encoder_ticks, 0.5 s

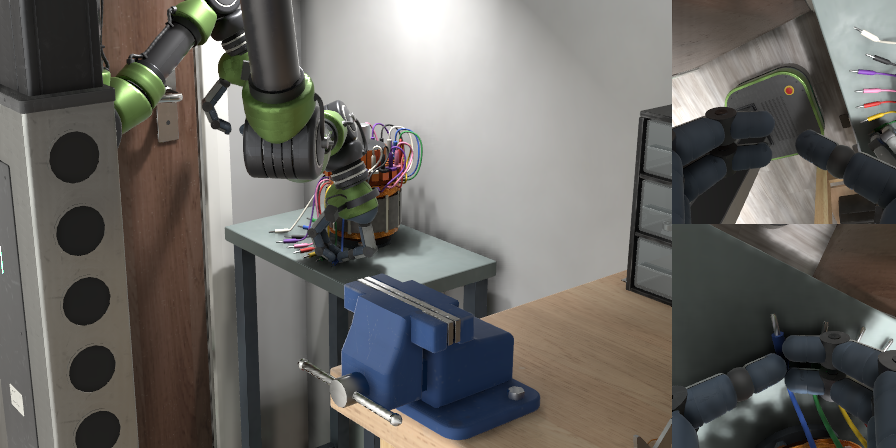R joints -45 16 70 -25 -91 -75, 432 110 2, -12 23 -97, -50 83 26, 0, tips 0 -7 129, 12 8 131, -12 7 130. L joints 16 -15 140 21 -103 145, 334 273 209, -18 8 -98, 86 -47 -19, 13, tips 0 16 130, 12 -14 131, -12 -14 131. Torso joints 665. Base. Camera -619 -1354 672, 55 77 -32, 81 -59 -1
1541,2232,2843,1768,1010,1189,0,0,-7,129,12,8,131,-12,7,130,2230,1876,3645,2285,874,3694,13,0,16,130,12,-14,131,-12,-14,131,665,0,0,2048

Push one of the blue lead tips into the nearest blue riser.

1540,2228,2876,1768,985,1178,0,0,-2,125,12,2,128,-12,2,128,2230,1876,3645,2285,874,3694,13,0,16,130,12,-15,131,-12,-15,131,665,0,0,2048
